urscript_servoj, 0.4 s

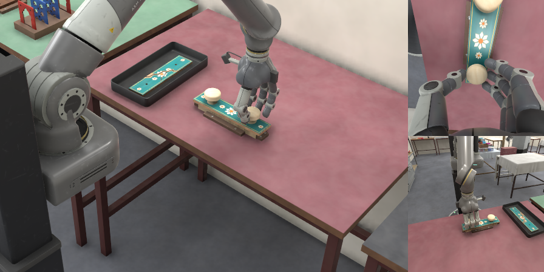R joints -1 48 -8 94 -2 46 -32, 646 -57 870, 0 0 -100, 99 13 0, 43, tips 0 -32 176, 30 26 177, 0 34 178, -30 26 178. Torso joints 810. Base. Camera -556 -960 1988, 58 52 -63, 69 -73 3
servoj([-0.0131, 0.8343, -0.1482, 1.6357, -0.0348, 0.7961, -0.5557])
rq_move(183)
set_thumb([0.000, -0.032, 0.176])
set_index([0.030, 0.026, 0.177])
set_middle([0.000, 0.034, 0.178])
set_ring([-0.030, 0.026, 0.178])
set_torso([0.810])
set_base([0.000, 0.000, 0.0000])

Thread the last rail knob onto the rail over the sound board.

servoj([-0.1887, 0.8678, -0.3880, 1.6350, 0.2265, 0.8502, 0.1577])
rq_move(208)
set_thumb([0.000, -0.025, 0.174])
set_middle([0.000, 0.025, 0.176])
set_torso([0.808])
